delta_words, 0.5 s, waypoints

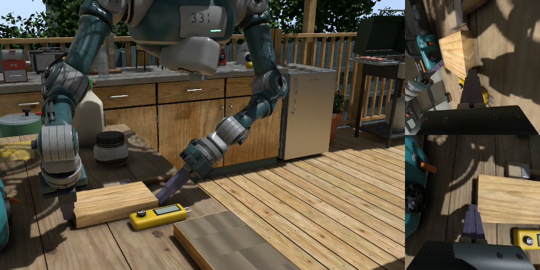R -280 402 745, -17 85 50, 90 -7 42, 0. L -94 408 837, -72 61 -33, 54 79 28, 0. Camera 431, 0 29 96, 100 -1 0

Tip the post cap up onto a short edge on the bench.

R right 18 up 1 away 9 tipaway 1 tipright 1 open 1 L right 18 up 25 away 15 tipaway 0 open 1
